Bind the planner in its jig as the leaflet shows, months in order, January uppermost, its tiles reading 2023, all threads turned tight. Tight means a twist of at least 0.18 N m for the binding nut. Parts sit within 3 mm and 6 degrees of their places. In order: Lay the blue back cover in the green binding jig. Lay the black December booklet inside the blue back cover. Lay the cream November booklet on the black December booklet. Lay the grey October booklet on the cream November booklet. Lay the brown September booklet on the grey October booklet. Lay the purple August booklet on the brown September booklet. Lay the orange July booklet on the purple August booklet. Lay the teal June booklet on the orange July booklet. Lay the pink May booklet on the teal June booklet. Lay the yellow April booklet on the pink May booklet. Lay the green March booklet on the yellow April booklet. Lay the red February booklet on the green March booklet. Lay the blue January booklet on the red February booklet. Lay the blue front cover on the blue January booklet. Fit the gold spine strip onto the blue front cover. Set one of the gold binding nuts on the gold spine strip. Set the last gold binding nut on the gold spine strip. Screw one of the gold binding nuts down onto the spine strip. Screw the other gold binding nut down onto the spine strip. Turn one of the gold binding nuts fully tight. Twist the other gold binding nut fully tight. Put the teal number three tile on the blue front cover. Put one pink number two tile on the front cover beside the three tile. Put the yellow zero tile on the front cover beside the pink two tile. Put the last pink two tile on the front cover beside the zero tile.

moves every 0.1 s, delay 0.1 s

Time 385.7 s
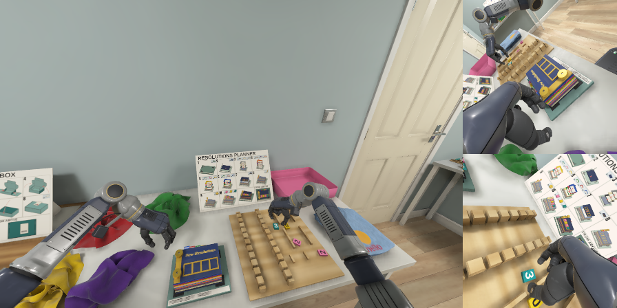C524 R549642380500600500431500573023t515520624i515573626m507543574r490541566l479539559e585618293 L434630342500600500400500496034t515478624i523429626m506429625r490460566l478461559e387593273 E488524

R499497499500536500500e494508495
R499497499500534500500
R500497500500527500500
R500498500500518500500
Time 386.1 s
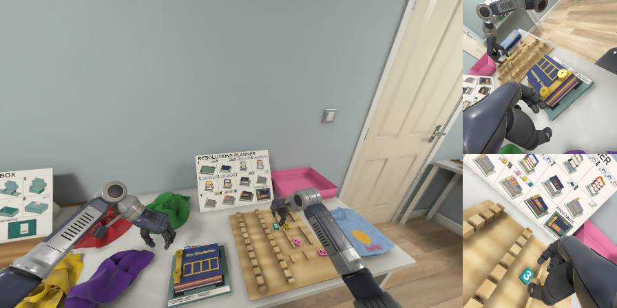C524 R549640380500600500479500598023t515520624i515573626m506543574r490541566l479539559e583623290 L434630342500600500400500496034t515478624i523429626m506429625r490460566l478461559e387593273 E488524

R500499499500509500500
R500499499500503500500
hold
hold
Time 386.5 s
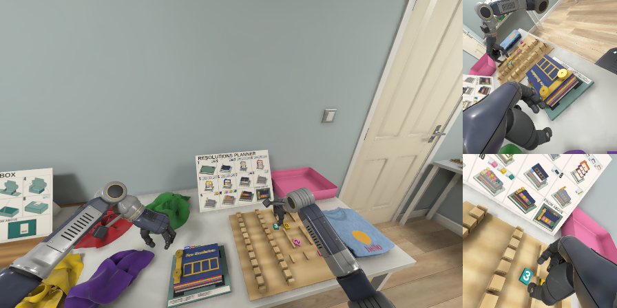C524 R549640380500600500497500600023t515520624i515573626m506543574r490541566l479539559e581624290 L434630342500600500400500496034t515478624i523429626m506429625r490460566l478461559e387593273 E488524

R499509500500502500500
R499518500500504500500
R499520500500504500500
R499517500
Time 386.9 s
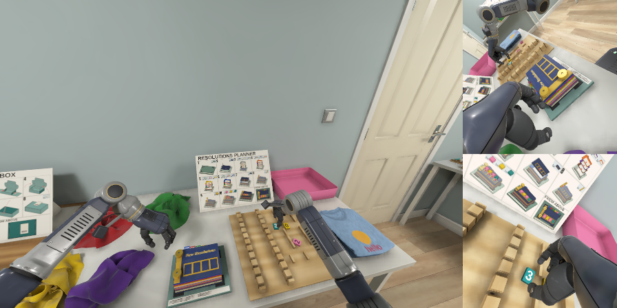C524 R549644381500600500500500600023t515520624i515573626m506543574r490541566l479539559e580625289 L434630342500600500400500496034t515478624i523429626m506429625r490460566l478461559e387593273 E488524

R500512499
R500508499t500504500i500495500
R500504499t500505500i500494500
R500502499i500494500
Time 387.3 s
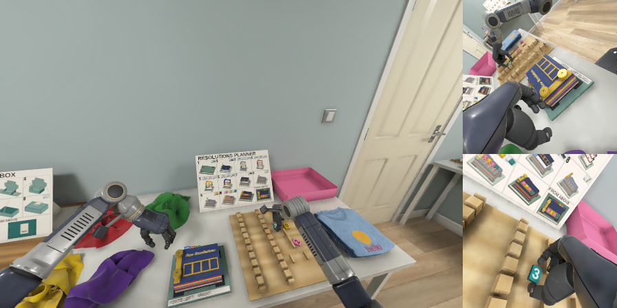C524 R549650381500600500502500600022t515521624i515572626m507543574r490541566l479539559e578628287 L434630342500600500400500496034t515478624i523429626m506429625r490460566l478461559e387593273 E488524

Rt500504500i500495500
Rt500504500
Rt500502500i500495499r500500499
Rt501506499i501492498m500500497r500500497l500500498
hold
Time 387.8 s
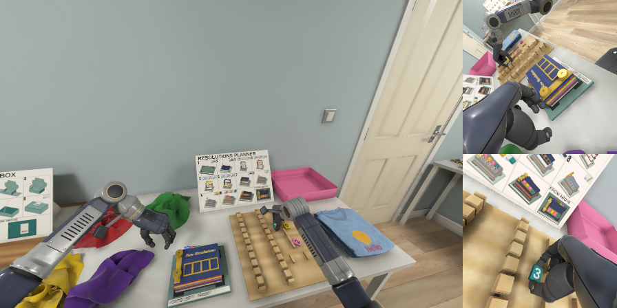C524 R549651381500600500502500600016t515525624i515567626m507543574r490541566l479539559e578628287 L434630342500600500400500496034t515478624i523429626m506429625r490460566l478461559e388593273 E488524

Rt500508498i501491498m500500497r500500497l501500497
Rt500508498m500500497r500500497
Rm500500497l501501498
Rm500500497r499500497l500500498
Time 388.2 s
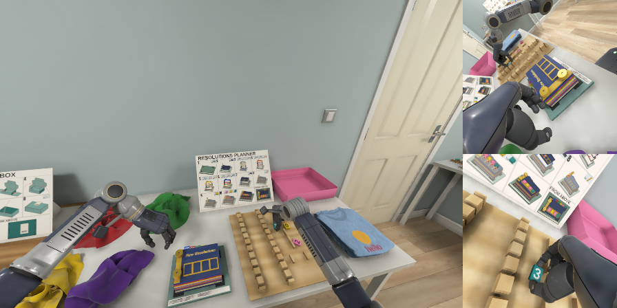C524 R549651381500600500502500600015t515526624i515566626m507544570r491541562l479539556e578628287 L434630342500600500400500496034t515478624i523429626m506429625r490460566l478461559e387593273 E488524

R500499499
R500497499m500500497r500500497l500500498
R500495499
R500488499e505494506
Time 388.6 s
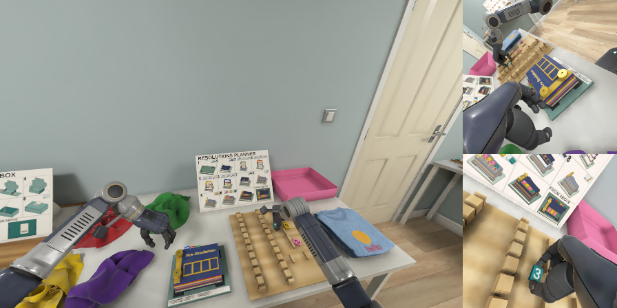C524 R549650381500600500502500600015t515525624i515566626m507544567r490540559l479540554e578628287 L434630342500600500400500496034t515478624i523429626m506429625r490460566l478461559e387593273 E488524

R498480497m500501498r500501499l500501499e505491508
R491473492e502492508
R482469485501499501500e500494508
R471470477502497501500 L500500499
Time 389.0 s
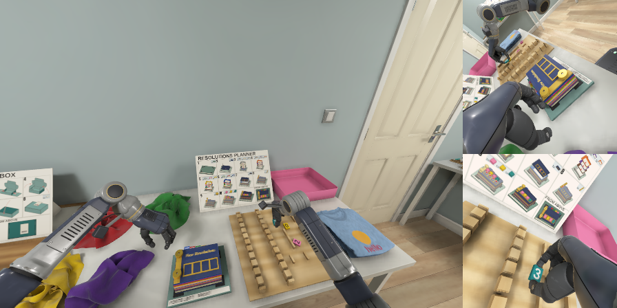C524 R546641378499600500501500600015t515525624i515566626m507545564r490541558l478541553e579625290 L434630342500600500400500496034t515478624i523429626m506429625r490460566l478461559e387593272 E488524

R461473470502496502500
R454480465501495503500
R452487462502495503500e488505502
R450493461502495503500
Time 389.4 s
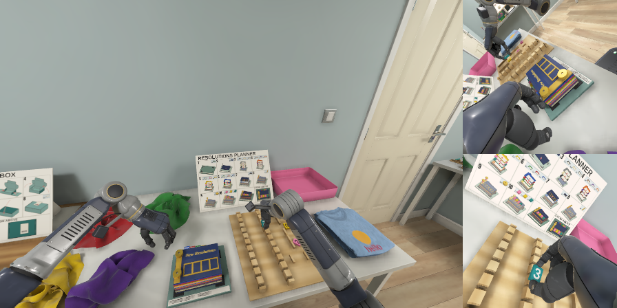C524 R528630365496600504495496600015t515525624i515566626m507545564r490541558l478541552e577626291 L434630342500600500400500496034t515478624i523429626m506429625r490460566l478461559e388593273 E488524

R449498460502494503500
R449500460502494503500
R449500460502494503500e481506502
R451500461502494503500e481504504
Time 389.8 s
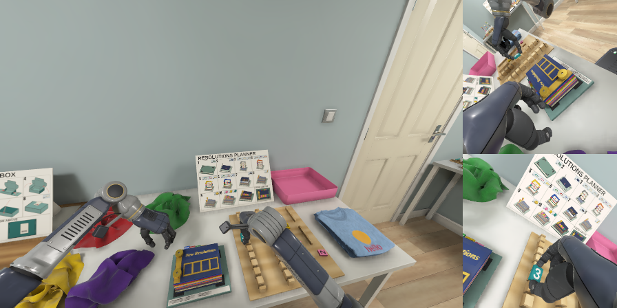C524 R505629348491599507487492599015t515525624i515566626m507545564r490541558l478541552e569630291 L434630342500600500400500496034t515478624i523429626m506429625r490460566l478461559e388593273 E488524

R455502464502495503500e480504503
R463505470501496503500e483504501
R472508477501497502500e487504499
R483508486
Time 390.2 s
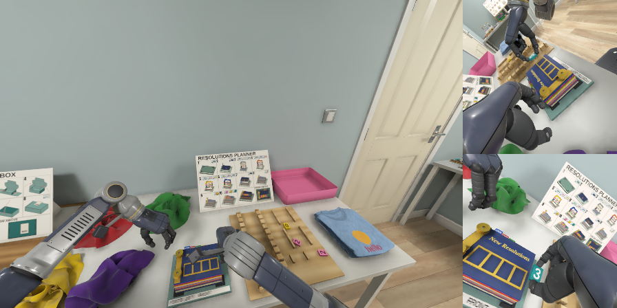C524 R487631334487599509481488597015t515525624i515566626m507545564r490541558l478541552e561632292 L434630342500600500400500496034t515478624i523429626m506429625r490460566l478461559e388593273 E488524

R491505492500499501500
R496502496
hold
R501500500
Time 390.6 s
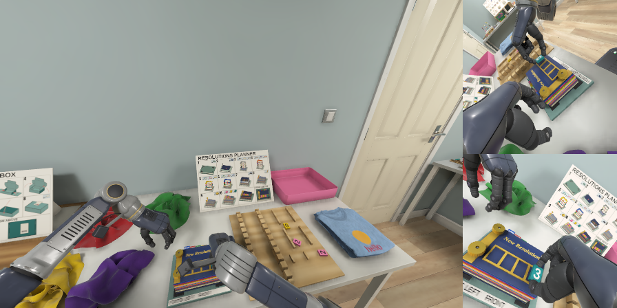C524 R483633331486599509480488597015t515525624i515566626m507545564r490541558l478541552e558633291 L434630342500600500400500496034t515478624i523429626m506429625r490460566l478461559e388593273 E488524

hold
R501500499
R500502500501500500500
R498503500
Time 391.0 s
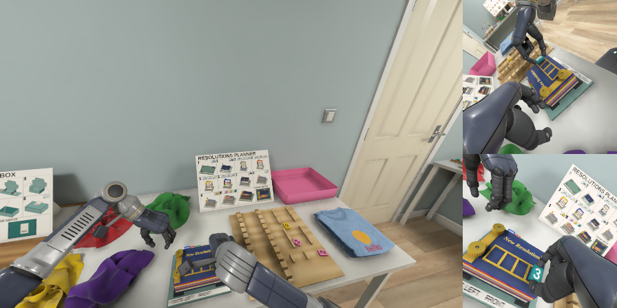C524 R483633331485598509480488597015t515525624i515566626m507545564r490541558l478541552e558633291 L434630342500600500400500496034t515478624i523429626m506429625r490460566l478461559e388593273 E488524

R499503500
R501502499
R502501498501501501500
R503500498
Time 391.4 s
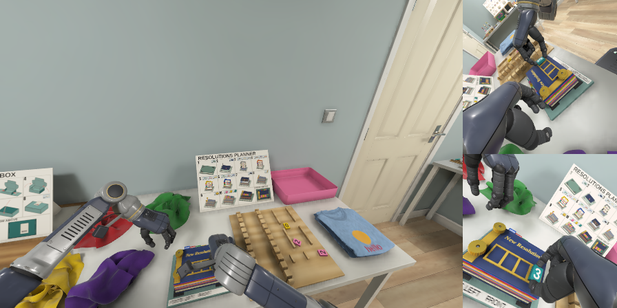C524 R483635331486598510480487597015t515525624i515566626m507545564r490541558l478541552e559634290 L434630342500600500400500496034t515478624i523429626m506429625r490460566l478461559e388593273 E488524

R503500498499500499500
R502500498498500497500
R501501499496500494500
R500502500495500492500
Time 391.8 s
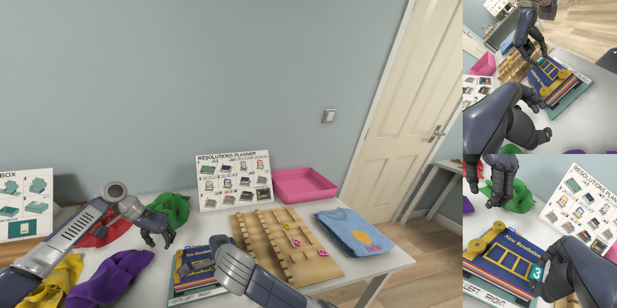C524 R483635331488599509480489597015t515527624i515567626m507545564r490541558l478541552e558633290 L434630342500600500400500496034t515478624i523429626m506429625r490460566l478461559e388593273 E488524

R499502500495500492500
R500501500495501493500t499505499i501492498r500501499
R500501500497501495500t500502500i501497500r500501500
Rt500499500i500501500r500499500
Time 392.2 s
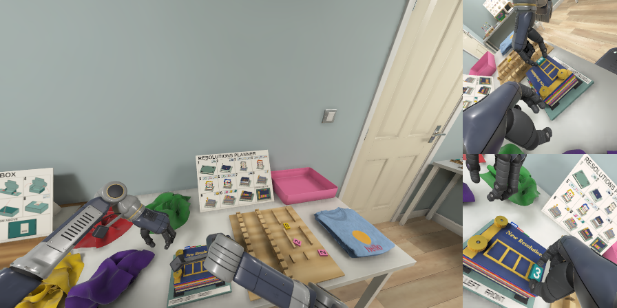C524 R483635331499600502480498598015t515526624i515567626m507545564r490542557l478541552e554629297 L435630342500600500400500496034t515478624i523429626m506429625r490460566l478461559e388593273 E488524

Rt500498500i500503500r500499500
Rt500497500i500504500
Rt500496500i500505500
Ri500506500m500499504r500500502l500499502
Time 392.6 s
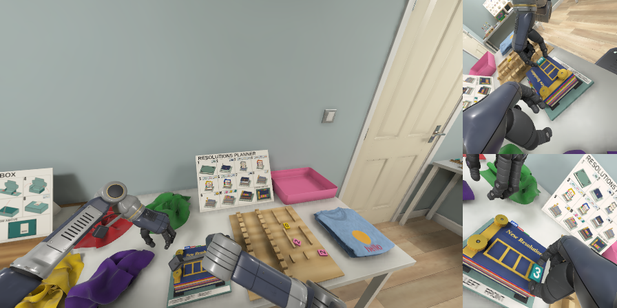C524 R483636331500600501480499598019t515524624i515570626m507545564r491541558l478541552e553629298 L434630342500600500400500496034t515478624i523429626m506429625r490460566l478461559e388593273 E488524

Rt500496500m500500506r500499506l501498503
R501498500500499500500i500501499m500500506l500499505
R507491500500496500500t500496501m499500506
R515484502500492500500t500499501i500499500r499500503l500500503
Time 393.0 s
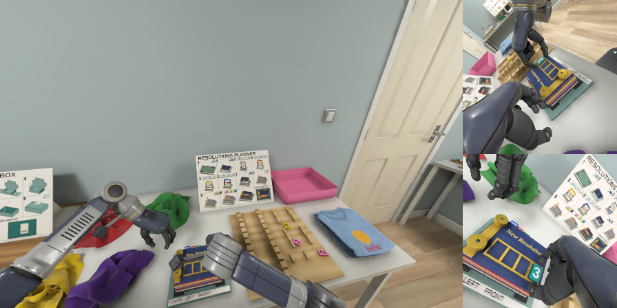C524 R483635331500600501479499598024t515520624i515574625m507544570r491540563l479539556e553628298 L434630342500600500400500496034t515478624i523429626m506429625r490460566l478461559e388593273 E488524

R529485505500486500500m500499503e528499494
R543491507500481500500t500501500r500500502l500500502e541505481
R553498508500478500500m500500501e545510467
R559502509500477500500e541510461
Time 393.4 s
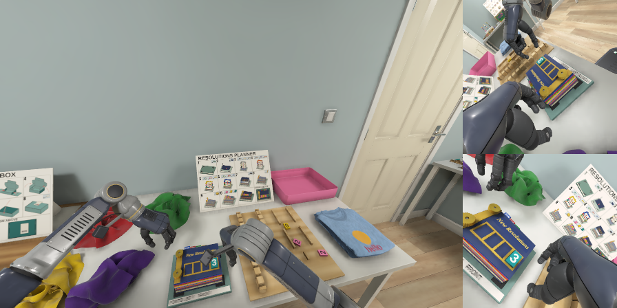C524 R498630334500600501456499590024t515520625i515574626m507543574r490540565l478539559e565629294 L434630342500600500400500496034t515478624i523429626m506429625r490460566l478461559e388593273 E488524

R561503510500477500500l501500500
R562504511500477500500
R562504511499476500500
R562504510499476500500
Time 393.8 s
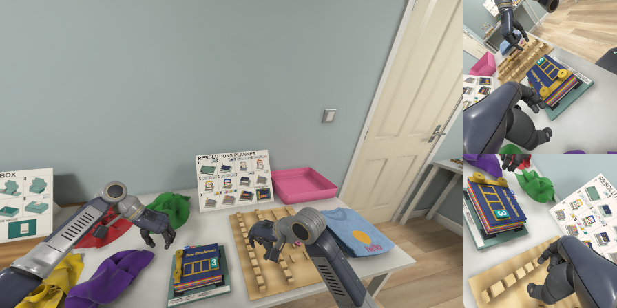C524 R525632339499600501428499569024t515520625i515574626m506543574r490540566l479539559e580632278 L434630342500600500400500496034t515478624i523429626m506429625r490460566l478461559e388593273 E488524

R561504510500476499500
R561504510500476499500
R561504510500475500500e525477506
R560504509500476500500e526473509
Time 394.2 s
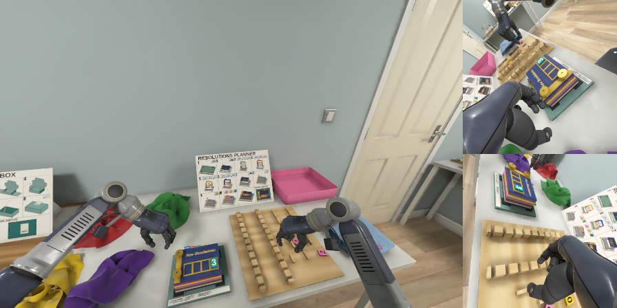C524 R552634343499600500408499539024t515520625i515574626m506543574r490540566l479539559e589627275 L434630342500600500400500496034t515478624i523429626m506429625r490460566l478461559e387593273 E488524

R557505509500478499500e528467509
R553506509501481499500e529462508
R546508507501486499500e520469507
R537510505500490499500e509480509
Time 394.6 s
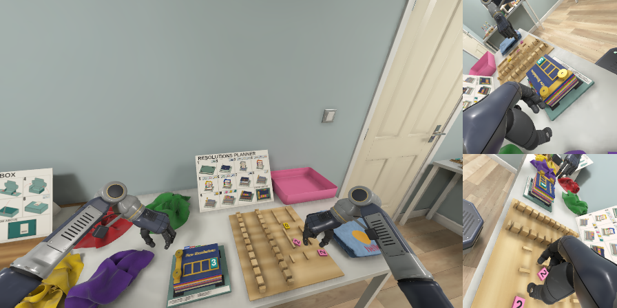C524 R576637348499600500400499509024t515520625i515574626m506543574r490540566l479539559e602613278 L434630342500600500400500496034t515478624i523429626m506429625r490460566l478461559e387593273 E488524

R525508504500494499500
R515505502500497499500
R507502500
hold
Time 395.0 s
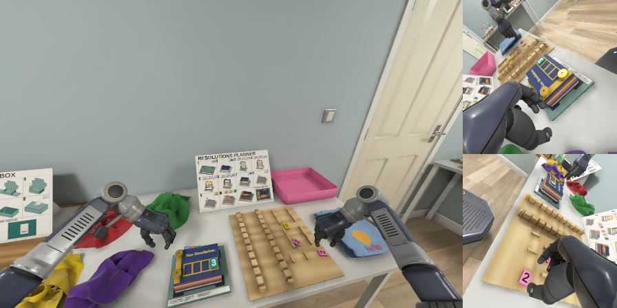C524 R586640349500600500400500500024t515520625i515574626m506543574r490540566l479539559e604607280 L434630342500600500400500496034t515478624i523429626m506429625r490460566l478461559e387593273 E488524

hold
hold
R499509499
R499518498
R498519498
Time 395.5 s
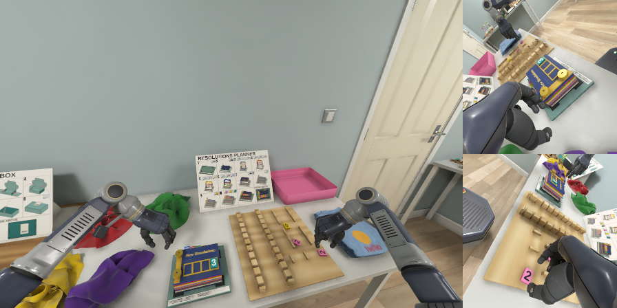C524 R587643349500600500400500500024t515520625i515574626m506543574r490540566l479539559e604608280 L434630342500600500400500496034t515478624i523429626m506429625r490460566l478461559e387593273 E488524

R499516499500501500500
R499512499
R499508499t500505500i500495500
R500504499t500506500i500494500
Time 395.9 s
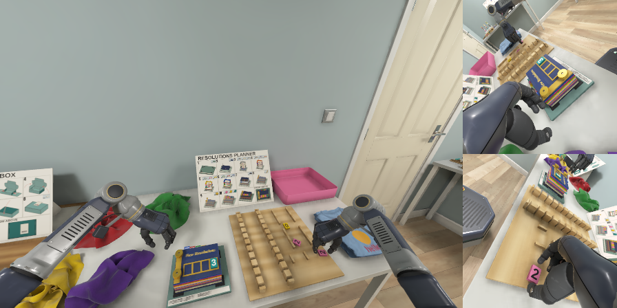C524 R586650349500600500400500501024t515520625i515574626m506543574r490540566l479539559e602611279 L434630342500600500400500496034t515478624i523429626m506429625r490460566l478461559e387593273 E488524

R500501499t500506500i500494500
Rt500506500i500494500
Rt500503499i500496499
Rt500507498i501492498m500500498r500501498l500500498
Rt500507498i501492498m500500497r500500497
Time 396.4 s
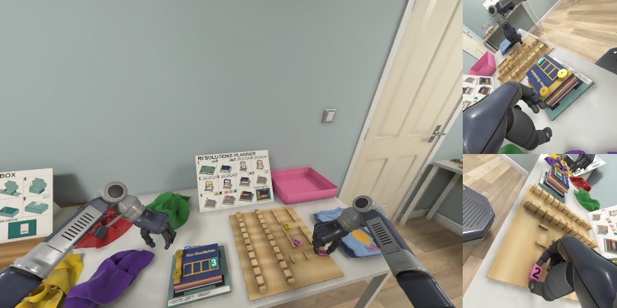C524 R586651349500600500400500501015t515526625i515568626m506543574r490540566l479539559e602611279 L434630342500600500400500496034t515478624i523429626m506429625r490460566l478461559e387593273 E488524

Rt501509498i501492498m500500497l500500497
Rm500500497r500500497
Rm500500497r500500497l501500498
Rt501508498m500500497l501501498
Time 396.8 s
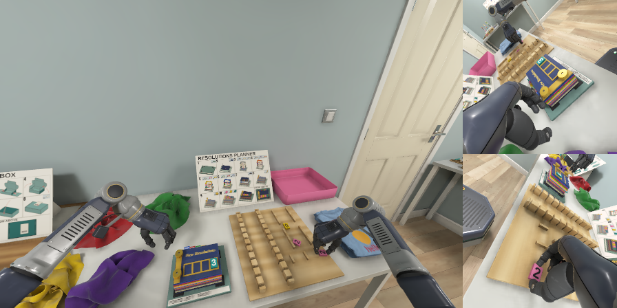C524 R586651349500600500400500501014t515526624i515567625m506543570r491540562l479539556e602611279 L434630342500600500400500496034t515478624i523429626m506429625r490460566l478461559e387593273 E488524

R499497499m500500497r500500497l500501498
R499494499
R499487499m500500497r499501498l500500498
R497480498500501500500
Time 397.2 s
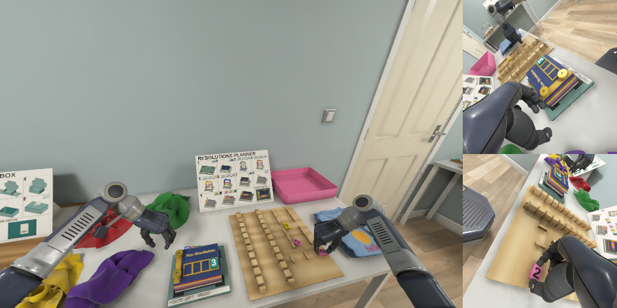C524 R586649349500600500400500501014t515527624i515567625m506544567r491540559l479540554e602611279 L434630342500600500400500496034t515478624i523429626m506429625r490460566l478461559e387593273 E488524

R488473496500505501500e505496497
R477469495500510501500m500501499r500501499l500501499
R463470492499516502500
R451474490498521503500
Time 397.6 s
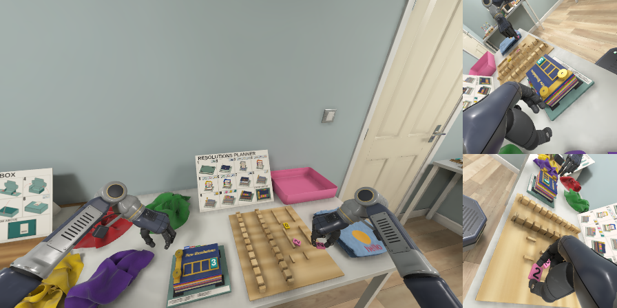C524 R579637348499600500401499512014t515527624i515567625m506544565r490541558l478541552e604610278 L434630342500600500400500496034t515478624i523429626m506429625r490460566l478461559e387593273 E488524

R444480489499523503500e489519489
R440487488499523503500e487520490
R438493488499522503500e483522493
R436497488500521504500e481522497
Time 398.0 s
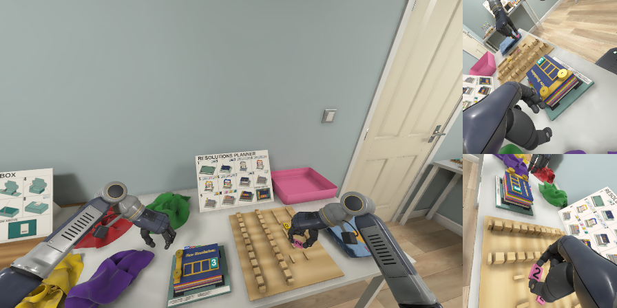C524 R554630343495600499411496545015t515527624i515567625m506544564r490541558l478541552e599619273 L434630342500600500400500496034t515478624i523429626m506429625r490460566l478461559e387593273 E488524

R435499487500521504500e479520500
R436500486500521503500e477517506
R436499487500522503500e476513513
R436499487500522503500e474509521
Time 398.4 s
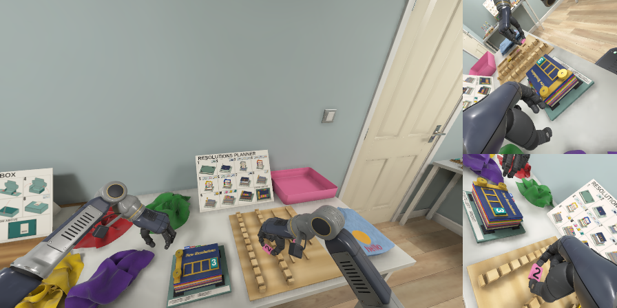C524 R525630338491600501430493571015t515527624i515567625m506544564r490542558l478541552e590627273 L434630342500600500400500496034t515478624i523429626m506429625r490460566l478461559e388593273 E488524

R437499487501521503500e469506528
R437500488501521503500e463502535
R439501488500521504500e458498538
R443502489501520503500e454495536
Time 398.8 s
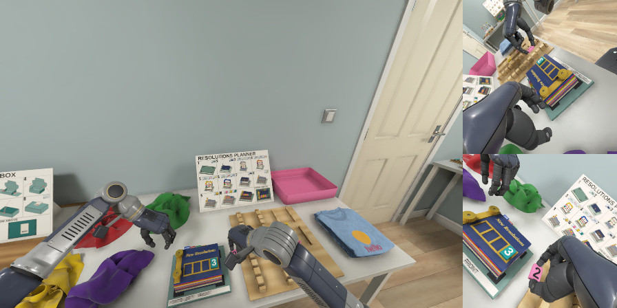C524 R497630333487599505456490589015t515527624i515567625m506544564r490542558l478541552e577630286 L434630342500600500400500496034t515478624i523429626m506429625r490460566l478461559e388593273 E488524

R453504490501516502500e457496527
R465506492501512502500e466498516
R478507495501507502500e479500506
R488505497501504501500e490500502
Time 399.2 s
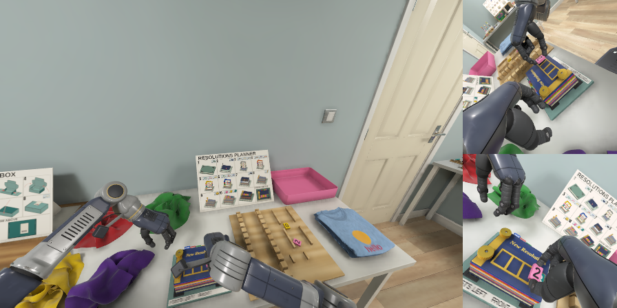C524 R478632329486599509477488597015t515527624i515567625m506544564r490542558l478541552e559628297 L435630342500600500400500496034t515478624i523429626m506429625r490460566l478461559e388593273 E488524

R496503498
hold
hold
hold
hold
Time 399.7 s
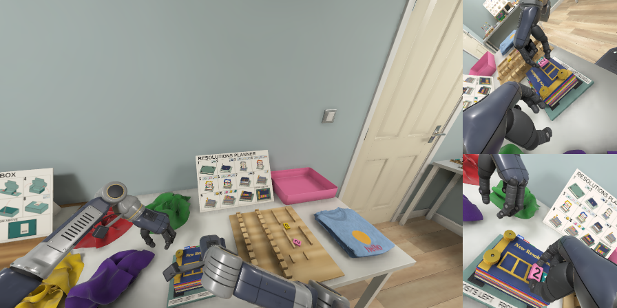C524 R476633329486598510480487597015t515527624i515567625m506544564r490542558l478541552e556628298 L434630342500600500400500496034t515478624i523429626m506429625r490460566l478461559e388593273 E488524

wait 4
R501502500
R500503500
R500503500
R501502499500500501500
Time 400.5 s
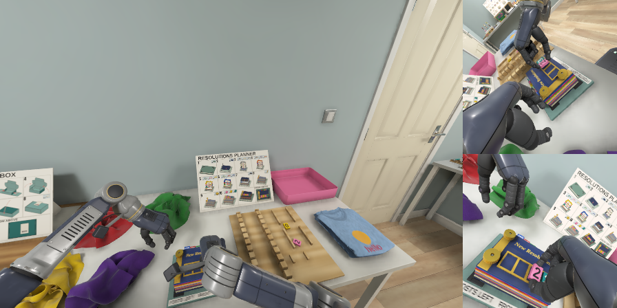C524 R476634329486598510480487597015t515527624i515567625m506544564r490542558l478541552e556628297 L434630342500600500400500496034t515478624i523429626m506429625r490460566l478461559e388593273 E488524

R503501498
R503500498
R503500498500500498500
R502500498498500497500
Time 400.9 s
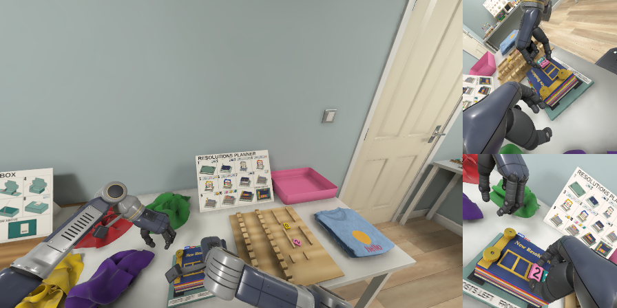C524 R477635329485598510480487597014t516527624i515568625m506544564r490542558l478541552e557629296 L434630342500600500400500496034t515478624i523429626m506429625r490460566l478461559e388593273 E488524

R501501499496501494500t499506499r500501500
R500501500495501492500
R499501500495500492500
R499501500496500494500t499504499i501493499
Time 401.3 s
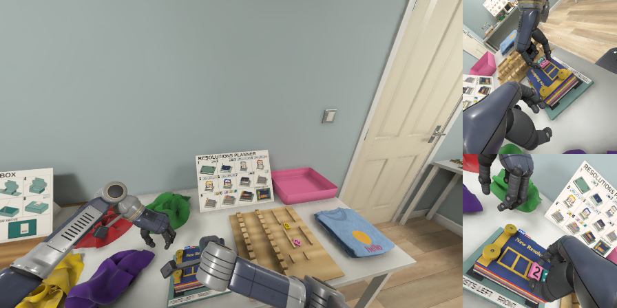C524 R477635329495600504480495598014t516528624i515568625m506544564r490542558l478541552e553627300 L434630342500600500400500496034t515478624i523429626m506429625r490460566l478461559e388593273 E488524

R499501500497500496500t500501500i500498500
Rt500499500i500501500
R500500499t500498500i500503500
Rt500497500i500504500
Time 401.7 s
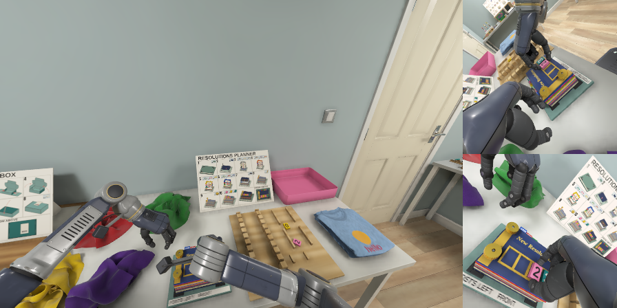C524 R476636329500600501479499598016t516526624i515569626m506544564r490542558l478541552e550624303 L434630342500600500400500496034t515478624i523429626m506429625r490460566l478461559e388593273 E488524

Rt500497500
Ri500503500
R502498500
R506491502i500501500
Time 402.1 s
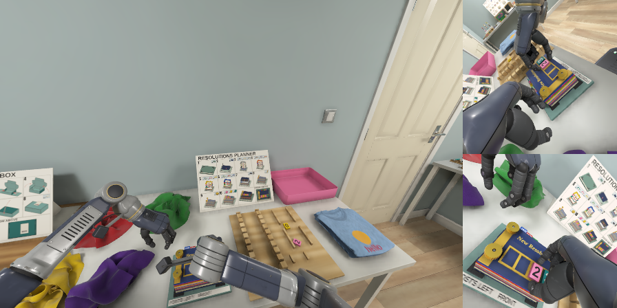C524 R476636329500600500479500598021t515523624i515573626m506544564r490542558l478541552e550624303 L434630342500600500400500496034t515478624i523429626m506429625r490460566l478461559e388593273 E488524

R512484506t500498500m500499504r500498503l500499502
R523486513m500500506r500498504l500500503
R534491520t500498500m500500506r500499503l500499504e527499497
R543497525t500498500m500500506r500500502e535502491
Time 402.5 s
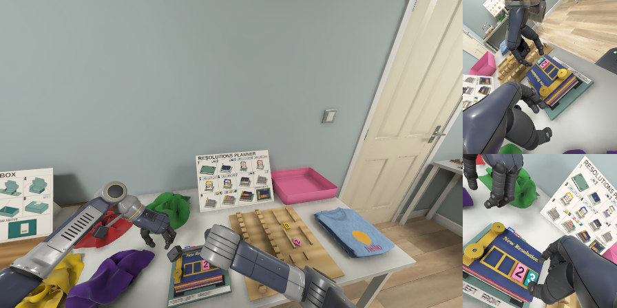C524 R484631334500600501479499598022t515522624i515574626m506544569r490540561l478541554e553623304 L435630342500600500400500496034t515478624i523429626m506429625r490460566l478461559e388593273 E488524

R549502529500501500500r500500502e537505484
R551504530m500500502l500500502e535506480
R551504529m500500501r500500502e531505480
R551504529m500500501r500500502e527503482
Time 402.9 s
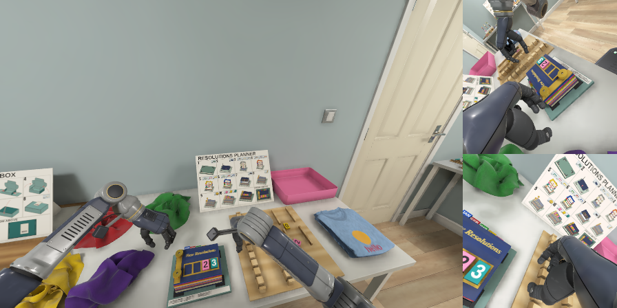C524 R505632347500600500480500598023t515521624i515574626m506544573r490540563l478540557e569625297 L434630342500600500400500496034t515478624i523429626m506429625r490460566l478461559e388593273 E488524

R551504530r500500502l501500501
R551503530r500500502
R551504530
R551504530l500499501e517493493
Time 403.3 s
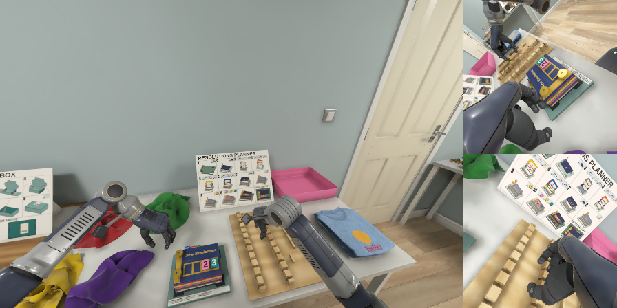C524 R527633360500600500480500598023t515520624i515574626m506543574r490540565l479540558e579625290 L434630342500600500400500496034t515478624i523429626m506429625r490460566l478461559e388593273 E488524

R550504530e516491496
R548505528e513491499
R544506525500501500500
R537508521
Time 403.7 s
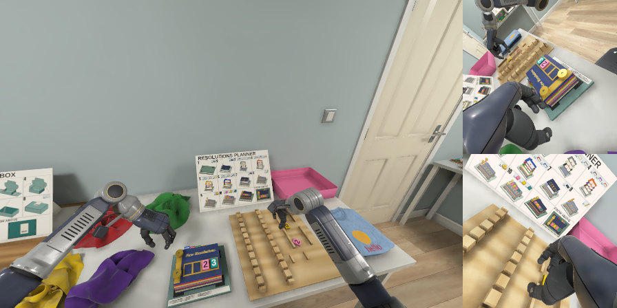C524 R549636374500600500480500598023t515520624i515574626m506544574r490540566l478539559e586622287 L434630342500600500400500496034t515478624i523429626m506429625r490460566l478461559e387593273 E488524

R530509517
R521508511
R512504507
R506502503
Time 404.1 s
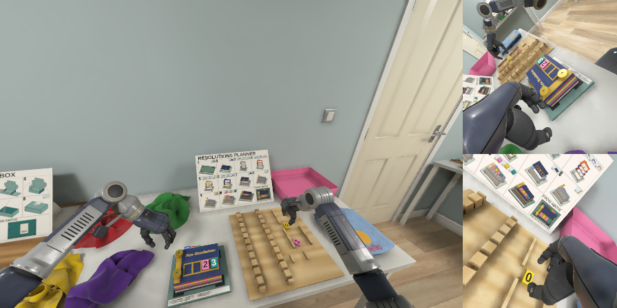C524 R561640381499600499481500598023t515520624i515574626m506544574r490540566l478539559e588620288 L434630342500600500400500496034t515478624i523429626m506429625r490460566l478461559e387593273 E488524

R501500500
hold
hold
hold
hold
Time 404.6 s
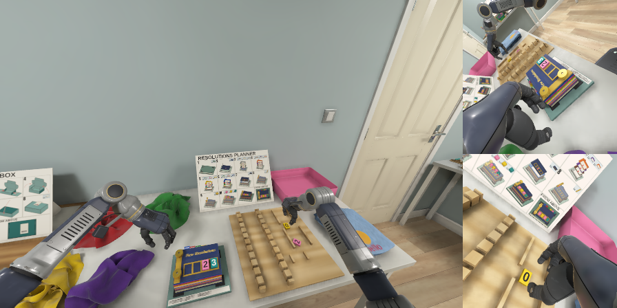C524 R562640381500600500481500598023t515520624i515574626m506544574r490540566l478539559e588620288 L434630342500600500400500496034t515478624i523429626m506429625r490460566l478461559e387593273 E488524

R499499499
hold
R499499499
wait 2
R499508499500502500500
R499517498500503500500
R499519498500502500500
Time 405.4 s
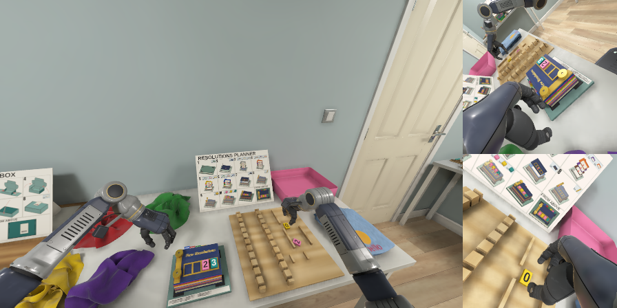C524 R561642381500600500482500598023t515520624i515574626m506544574r490540566l478539559e588621287 L434630342500600500400500496034t515478624i523429626m506429625r490460566l478461559e387593273 E488524

R500516499501502500500
R500513498
R500509499t500504500i500495500e501501498
R500504499e502498500
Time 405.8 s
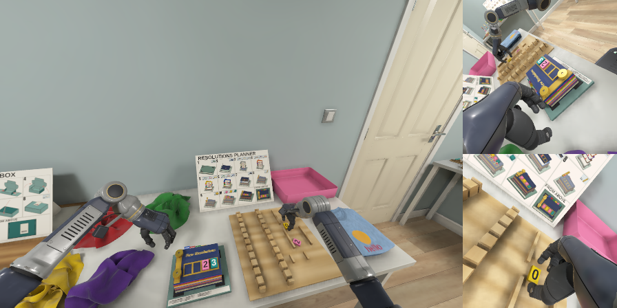C524 R561649381500600500485500599023t515520624i515574626m506543574r490540566l478539559e586625285 L434630342500600500400500496034t515478624i523429626m506429625r490460566l478461559e387593273 E488524

Rt500504500i500494500
R500500499t500504500i500494500
R500500499
Rt500499500i500498500
